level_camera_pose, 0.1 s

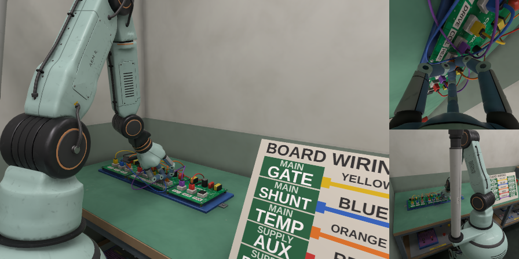R -98 340 919, 38 80 47, 49 -60 63, 6, tips 0 -5 141, 14 2 144, -14 2 144. Base. Camera 401, 0 19 98, 100 -1 0
R475585480538580547549440563006t500500500i500500500m500500500 B500500500

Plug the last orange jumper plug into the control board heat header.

R476585481538580547549440563003t500508495i475491484m525491484
